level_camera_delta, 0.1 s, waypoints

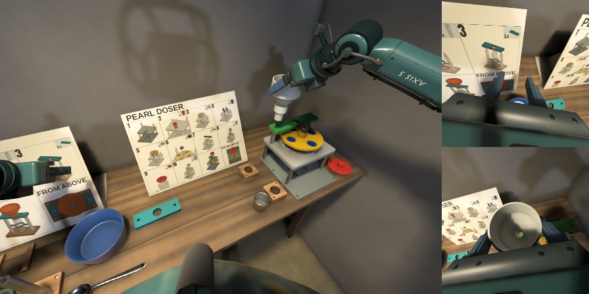R 197 228 523, -31 70 64, 91 1 42, 89. L -425 354 299, -11 71 70, 99 1 15, 44. Base. Camera 578, 0 67 74, 100 0 0

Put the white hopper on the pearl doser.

R571521545500500500489 L501500500500500500500 B500500500
